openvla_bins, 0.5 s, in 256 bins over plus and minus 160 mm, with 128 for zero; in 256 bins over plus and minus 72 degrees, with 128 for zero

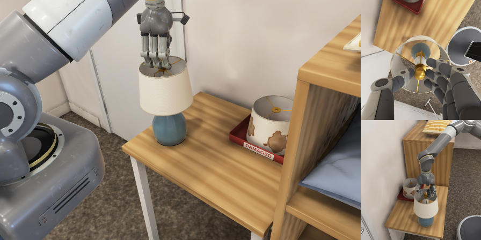R -62 -202 1043, 7 80 59, -31 58 -75, 26, tips 0 -28 176, 30 21 178, 0 22 178, -30 20 178. Camera 786, -7 -80 -59

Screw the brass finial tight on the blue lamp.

128 127 128 129 136 134 12 128 144 122 128 119 126 128 117 126 128 119 127
